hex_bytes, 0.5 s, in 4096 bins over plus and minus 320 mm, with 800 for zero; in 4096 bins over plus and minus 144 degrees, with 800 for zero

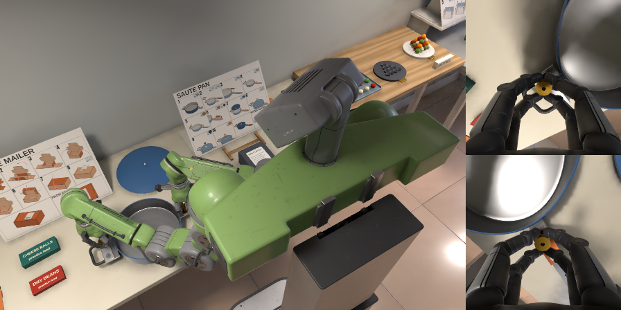R -219 1153 714, 0 100 0, -3 0 100, 4, tips 19 -12 147, 18 8 147, -18 8 147, -18 -7 147. L -507 1156 577, 0 100 0, 99 0 -15, 2, tips 18 9 147, 18 -9 148, -18 -7 147, -18 8 147. Base. Camera 2041, -3 77 64, 100 3 0

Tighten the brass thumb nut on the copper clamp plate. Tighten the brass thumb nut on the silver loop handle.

8008008007F9800B81FFF8008587E080079A7D08007A97CD80085F7CA8007FE8047FF803B81FFF8017A67DC8008697CC80085D7C98007A07CA800800800
